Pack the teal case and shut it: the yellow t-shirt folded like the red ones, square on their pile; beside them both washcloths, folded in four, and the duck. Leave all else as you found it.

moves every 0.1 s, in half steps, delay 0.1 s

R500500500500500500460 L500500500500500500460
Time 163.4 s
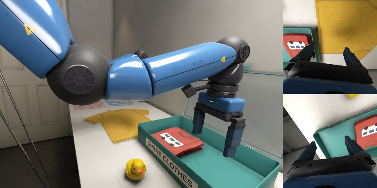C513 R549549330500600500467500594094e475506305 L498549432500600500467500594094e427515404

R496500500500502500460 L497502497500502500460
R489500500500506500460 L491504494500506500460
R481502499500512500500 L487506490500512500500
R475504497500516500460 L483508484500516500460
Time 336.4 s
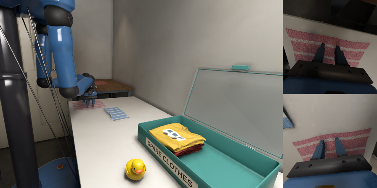C513 R398596516500600500414500449034e399543436 L374596557499600500586500552034e321543497

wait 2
R500500500 L500500500
R500502500 L500502500
R500504500 L500504500
R500506500 L500506500
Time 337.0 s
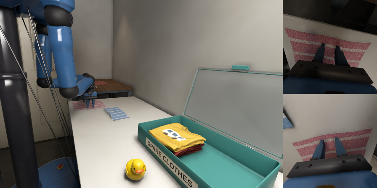C513 R398596516500600500414500449034e399543436 L374596557499600500586500552034e321543497

R500506500 L500506500
R500506500
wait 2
L500506500
hold
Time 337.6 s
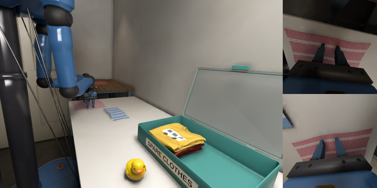C513 R398597516500600500414500449034e399543436 L374597557500600500586500552034e321543497

hold
L500504500
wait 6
R500506500500500500497 L500504500498502499497
hold
L500506500499500502500
R500506500502500501496
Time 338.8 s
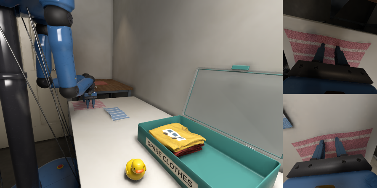C513 R398597516500600500414500449034e399543436 L374596557500600500586500551034e321543497

R500506500502500501497 L498504499500500500497
hold
R501506498500500500497 L500504500497500501497
L500506500
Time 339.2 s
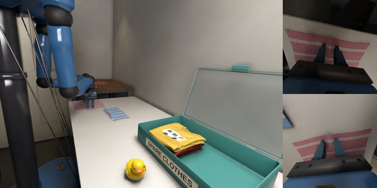C513 R398596516500600500414500449029e399543436 L374596557500600500586500551028e321543497

R500506500500500500497 L500506500500500500497
hold
R500506500500500500497 L498504499500500500497
R500508500
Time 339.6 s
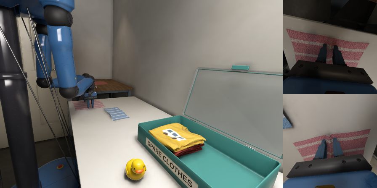C513 R398596516500600500414500449023e399543436 L374597557500600500586500551023e321543497

R501508498500500500497 L500504500499500502497
R501506498 L500506500
R501506498500500500497 L500506500498500499497
hold
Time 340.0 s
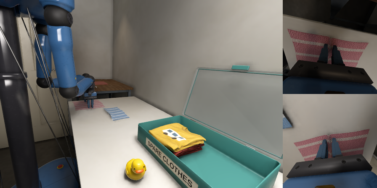C513 R398596516500600501414500449018e399543436 L374597557499600500586500551017e321543497

R500508500498500499497 L500504500499498502497
hold
R501506498500500500497 L500506500500500500497
hold
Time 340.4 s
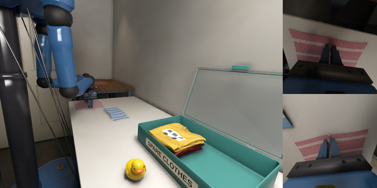C513 R398597516500600500414500449012e399543436 L374596557499600500586501551011e321543497

R502506501500500500497 L498506499500500500497
hold
R501508498
hold
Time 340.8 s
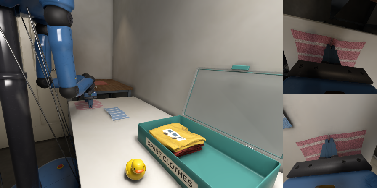C513 R398597516500600500414500449003e399543436 L374597557500600501586500551002e321543497

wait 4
R501500498 L500496500
R501490498501500498500 L500488500501500498500
R502476501503500497500 L500476500502502494500
R500466500504500495500 L498466499502502494500
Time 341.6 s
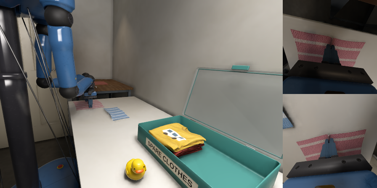C513 R398595516501600501414501449003e399543436 L374595557501600501586499551002e321544496

R501458498503500493500 L500458500503502493500
R501452498504502491500 L502452501504502491500
R502444501507502488500 L505444504506500490500
R506436502508500486500 L507436505507500488500
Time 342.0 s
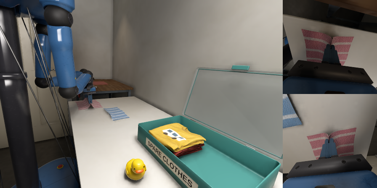C513 R398585516507600504414508450003e398543435 L374585557507600503586492550002e320543495

R510430506508500486500 L510430506509500484500
R516428509509500484500 L515428510511500483500
R521436513509500482500 L521436513510500485500
R526446517509500482500 L526446515509500484500
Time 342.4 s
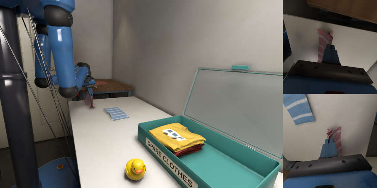C513 R401570517518598511416522451003e398543437 L377569558519598511585478549002e320543494

R532464517507500488500 L531464519507500488500
R537478521503500493500 L535478521503500493500
R543486526 L544486524
R553488530 L553490530
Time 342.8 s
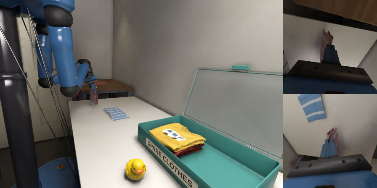C513 R408562522526595515418530452003e397542440 L384562562527595514582470548002e323544498

R560490533 L559490535
R563492536 L563492536
R563494536 L563494536
R563496536 L563494536
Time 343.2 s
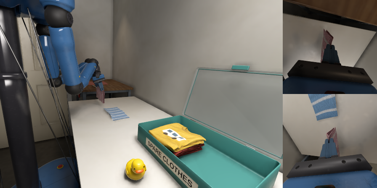C513 R422560529526595515418530452003e400540448 L398560570526595514583470548002e333544510

R561496535 L561496535
R560498533499500502500 L559498535500500500500
R558500532 L556500533499500502500
R556500533499500502500 L556500533
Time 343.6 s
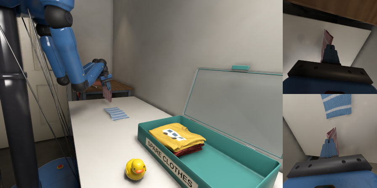C513 R435560537525596514417529452003e405537456 L411560578526596514583471548002e344541519

R556500533499500502500 L556500533499500502500
R555502531499500502500 L554502532499500504500
R550502526499500502500 L549502528
R544504524 L544502524499500502500
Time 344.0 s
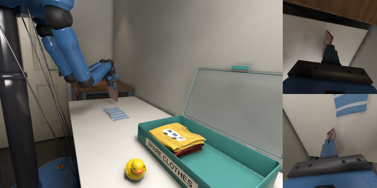C513 R447561544523596513417527451003e411533464 L423560585523596513584473548002e354537528

R537504521499500502500 L537504521
R531502519 L531504519
R523502513 L523502513500500500500
R516502509500500500500 L516500509
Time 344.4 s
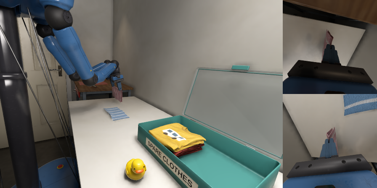C513 R455561549522597513417525451003e416530469 L431561590523597512584475548002e361532533

L507500505
R502498501 L502498501502500501500
hold
hold
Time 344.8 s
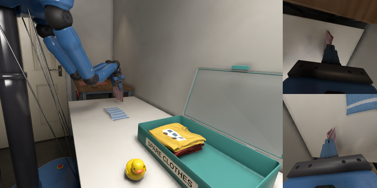C513 R457562549522597513417525451003e417529470 L433561590522597512584475548002e363531534

hold
hold
hold
L500500500
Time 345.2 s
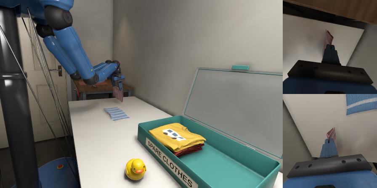C513 R457562549522597513417525451003e417529470 L433561590522597512584475548002e363531534

hold
hold
hold
hold
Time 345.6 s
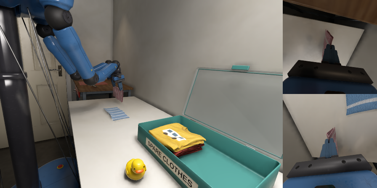C513 R457562549522597513417525451003e417529470 L433561590522597512584475548002e363531534

R497504497 L496504499
R493510495 L493510497
R490516494 L489516496
R486520492501502498500 L486520492501500498500
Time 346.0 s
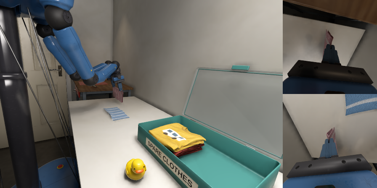C513 R456563549522597513416525451003e416529470 L432563590522597512584475548002e362532533

R481524488 L482526491
R477524487501500498500 L478528489501500498500
R474524485501500496500 L474526485501500496500
R473522482503500497500 L472522484503498497500
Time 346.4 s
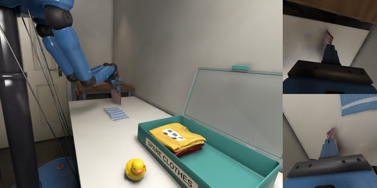C513 R452569546523596513417527452003e414532466 L428569588524596513584473548002e357535530

R469520481504500495500 L469518481504498495500
R467518480502500494500 L467516480504500495500
R465514479502500494500 L465516479502500494500
R465514479502500494500 L465514479502500494500
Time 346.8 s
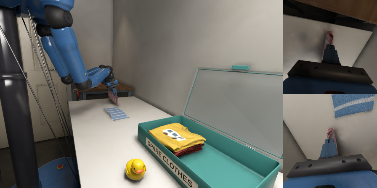C513 R445573542527595516418531453003e409536459 L421573584527595515582469548002e349539524

R467518480502500494500 L467516480504500495500
R469520481505500493500 L468520483505500493500
R469522481505500493500 L468522483505500493500
R471522482503500493500 L471524482505500493500
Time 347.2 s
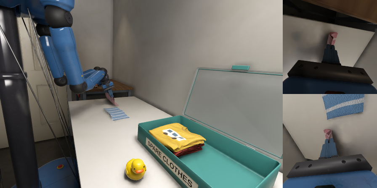C513 R437577538531593519419537454003e405539452 L413577580531593518581464547002e340542516

R472524484503500493500 L473524482506500491500
R473526482505500493500 L472526484504500491500
R473526482506500491500 L472526484503500493500
R472528484506500491500 L470526484505500493500
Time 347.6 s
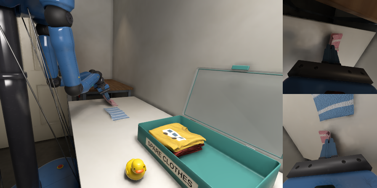C513 R431583534537591521421542455003e401541444 L407583576537591521578458546002e332544508

R471528482505500493500 L470526484505500493500
R471526482503500493500 L472526484505500493500
R472524484503500493500 L472526484505500493500
R474524483502500494500 L474524485505500493500
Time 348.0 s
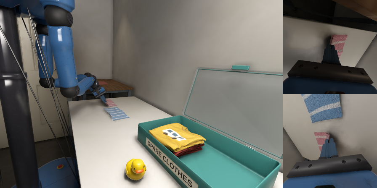C513 R424589531542587524424549456003e399543438 L401589572542588524576452544002e324544500

R477520487504500495500 L477520487502500494500
R481516488 L481516488502500494500
R487512490501500498500 L484512491
R491508494501500498500 L490508494503500499500
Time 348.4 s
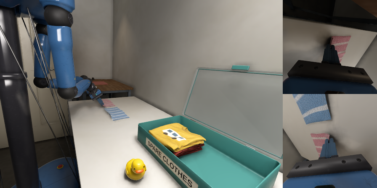C513 R420593528545585526426552458003e398543433 L396593569545585526574448543002e319543493

R494506498501500498500 L496504499
L498502499
hold
hold
R501496498500500500517 L500498500500500500518
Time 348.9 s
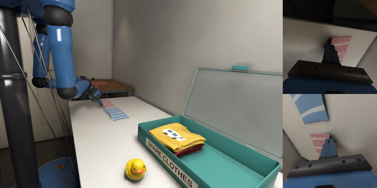C513 R419594528546585526426553458003e398543432 L395594569546585526574447542002e317543492

R501494498 L500496500
R498494499 L500494500
R496492499 L496492499
R489486496499500502500 L490486494497500501500
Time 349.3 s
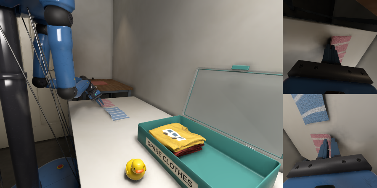C513 R419593527546585526426553458019e398543432 L395593569546585526574447542009e317543492

R481480488499500504500 L481480488497500503500
R474476483495500507500 L474476485498500506500
R471474482494502509500 L471474482494498509500
R482472486497508512500 L481472488490490509500
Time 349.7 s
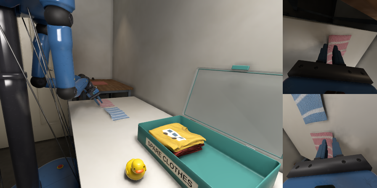C513 R415589525543587525425550457020e398544431 L391589567544586525575450543020e316542489

R497470490498516514500 L496470494488484508500
R511468489500522517500 L506468496486478507500
R517472485501524518500 L510472496484476507500
R512484487 L508482497490486504500
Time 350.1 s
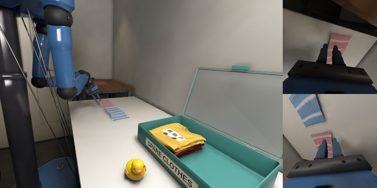C513 R413582522536591520416541465020e398543432 L389583565536591522572458556020e317543492

R504494495501504503500 L503492497497496503500
hold
hold
R509492489499512508520 L505494498493490501520
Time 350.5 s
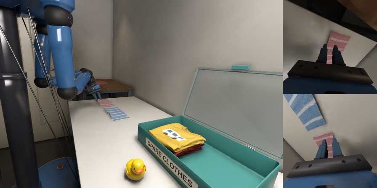C513 R415580521533593518412537471020e399544432 L390580564532593520569463562020e319543494

R522484479498522514500 L514486493485480505500
R528486474500526517500 L517486490484474507500
R526494474502528516500 L517492490484472507500
R526496474501530513500 L517496490487472506500
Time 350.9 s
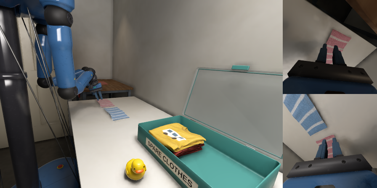C513 R419578517527595514406529483020e399544432 L392578563527595516561470573030e322544498

R528498474500530511500 L519498490491472505500
R531500476501530509500 L522500489491470505500
R535500477500530506500 L526500489492470503500
R538500476499530508500 L529502488492470503500
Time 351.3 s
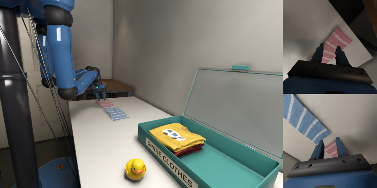C513 R425578511521597510402520505040e400544430 L397578560520597513544479587040e327544503

R538500474501530509500 L529500486492470503500
R540502475501530507500 L529500486491470505500
R540502475499530508500 L531500487492470503500
R540500475499532508500 L530502489492470503500
